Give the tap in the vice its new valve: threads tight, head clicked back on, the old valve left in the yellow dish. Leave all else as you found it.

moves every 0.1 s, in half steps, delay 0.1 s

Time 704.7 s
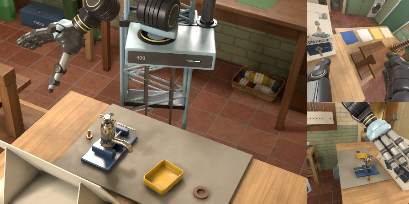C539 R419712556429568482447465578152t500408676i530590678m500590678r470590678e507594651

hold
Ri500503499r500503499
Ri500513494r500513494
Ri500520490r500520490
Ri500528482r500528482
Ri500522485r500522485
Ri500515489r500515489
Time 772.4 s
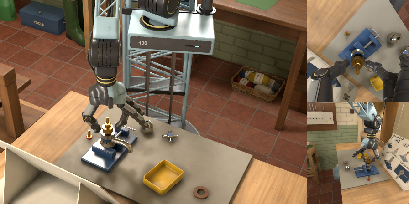C539 R474754534500600500598500519046t500464676i530619661m500533678r470618663e478617628

R500498500500600500500
R500498500500600500500
R500500500500600500500r500501499
R500500500500602500500
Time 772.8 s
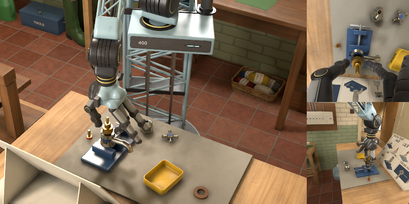C539 R474754534500600500587500450046t500464676i530624657m500533678r470624658e485615626

R500500500500602500500
R500498500500600500500
R500500500500600500500i500500499
R500500500500600500500
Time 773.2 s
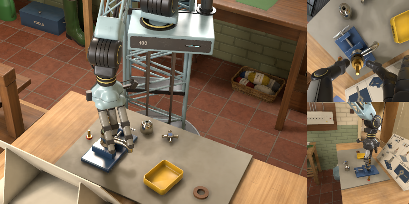C539 R474754534500600500533500406046t500464676i530624657m500533678r470625657e492615624

R502500501500602500500i500501499
R500500500500602500500i500503497
R500500500500602500500i500503497
R500500500500600500500i500505496
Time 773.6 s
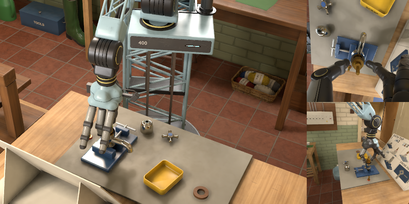C539 R474754534500600500463500407046t500464676i530621660m500533678r470625657e500615622

R500500500500600500500
R500500500500600500500i500505496
R500500500500602500500
R500500500500602500500i500501499
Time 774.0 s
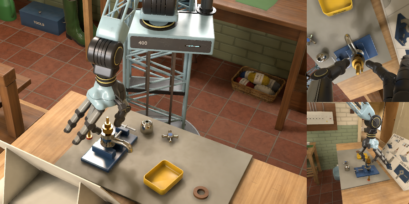C539 R474754534500600500411500453046t500464676i530624658m500533678r470625657e507615620

R500500500500602500500
R500500500500600500500
R500500500500600500500
R499500502500600500500
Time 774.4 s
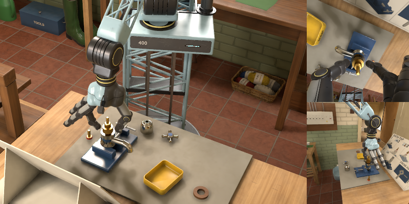C539 R474754534500600500403500523046t500464676i530625657m500533678r470625657e514617618

R500500500500602500500
R500500500500602500500
R500500500500600500500
R500500500500600500500
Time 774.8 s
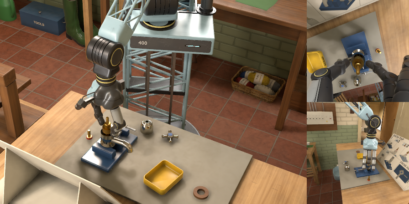C539 R474754534500600500442500581046t500464676i530625657m500533678r470625657e522619616

R500500500500602500500
R500500500500602500500
R500500500500592500500
R500500500501578498500
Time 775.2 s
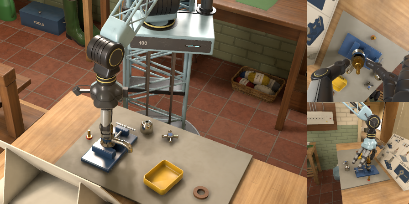C539 R474754534500600500509500600046t500464676i530625657m500533678r470625657e531622613

R498500499500554500500
R498500499502526501500
R500500500
R499500502500500500500
